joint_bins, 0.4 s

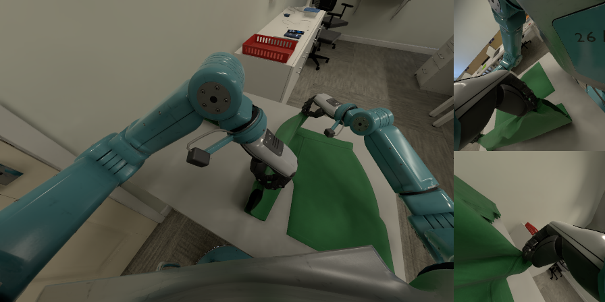R joints 22 46 -5 101 49 -39 0, 606 -372 118, 49 10 -86, 85 17 50, 0, tips 16 46 122, 21 57 125, 3 53 123. L joints 72 0 -59 112 81 -91 -12, 292 -104 214, 0 0 -100, 40 92 0, 0, tips 16 -44 123, 22 -56 125, 4 -51 123. Torso joints 257. Base. Head -6 54. Camera 161 -7 521, 58 -6 -81, -10 -100 0

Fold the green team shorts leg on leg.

131 126 125 127 126 127 128 0 128 128 128 128 128 128 128 128 128 128 130 129 130 129 128 128 0 128 128 128 128 128 128 128 128 128 128 128 127 127 128 128
